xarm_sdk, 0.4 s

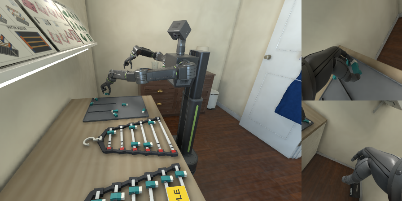R 441 -404 222, 0 0 -100, 96 -26 0, 36, tips 13 6 105, 12 72 106, 5 36 62, -8 34 56, -18 33 50. L 646 -115 67, 0 0 -100, -90 43 0, 27, tips 12 -12 104, 13 -66 105, 5 -38 53, -9 -34 47, -18 -34 43. Base. Camera 501 1041 523, -19 -89 -42, -98 20 4
right.set_servo_cartesian([440.7, -403.8, 222.4, 179.9, -0.2, 74.8])
right.set_gripper_position(375)
right.move_thumb(12.7, 6.0, 104.6)
right.move_index(12.5, 72.2, 105.6)
right.move_middle(5.2, 36.2, 62.0)
right.move_ring(-8.1, 33.7, 55.5)
right.move_little(-17.7, 33.2, 49.8)
left.set_servo_cartesian([645.5, -114.7, 67.1, -179.8, 0.0, -115.3])
left.set_gripper_position(290)
left.move_thumb(12.5, -12.1, 104.3)
left.move_index(12.9, -66.4, 105.4)
left.move_middle(5.1, -38.0, 53.0)
left.move_ring(-8.6, -34.5, 47.4)
left.move_little(-17.9, -34.4, 43.1)
base.move(0.0, 0.0, 0.0)

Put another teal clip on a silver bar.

right.set_servo_cartesian([440.6, -401.8, 223.2, 179.9, -0.1, 74.8])
right.set_gripper_position(379)
right.move_thumb(12.8, 5.9, 104.9)
right.move_index(12.5, 72.4, 105.6)
right.move_middle(5.2, 36.2, 62.1)
right.move_ring(-8.1, 33.8, 55.6)
right.move_little(-18.3, 33.1, 49.0)
left.set_servo_cartesian([645.8, -113.2, 67.2, -179.7, -0.2, -115.3])
left.set_gripper_position(126)
left.move_thumb(13.4, -27.7, 101.5)
left.move_index(14.4, -50.0, 102.5)
left.move_middle(5.2, -38.0, 52.9)
left.move_ring(-8.6, -35.3, 46.6)
left.move_little(-17.9, -35.2, 43.2)
base.move(-15.1, 55.6, 5.9)
